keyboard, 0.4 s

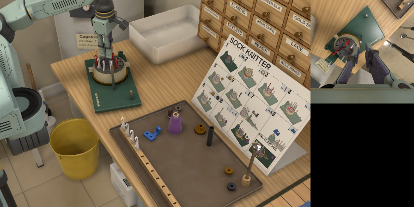R -159 806 1146, 0 100 2, -39 1 -92, 17. Base. Camera 1016, 1 68 73, 100 -2 0

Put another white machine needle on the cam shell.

> d34 f10 s97 q17
